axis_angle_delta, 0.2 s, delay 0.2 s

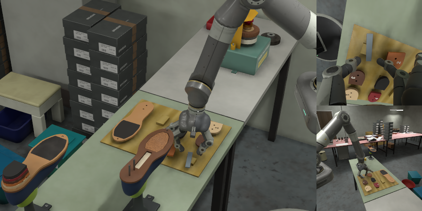R 518 -29 44, 6 -1 -100, 98 -18 6, 45, tips 0 -36 176, 30 124 157, 0 32 178, -30 124 157. Base. Camera 652 1450 1273, -1 -82 -57, -100 0 2

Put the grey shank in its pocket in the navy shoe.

position: 0.0 0.0 -1.1; gripper: 3.4; thumb: 0.0 0.4 -0.1; index: 0.0 -0.1 0.0; middle: 0.0 -0.5 -0.1; ring: 0.0 -0.1 0.0
base: 0.0 0.0 0.0
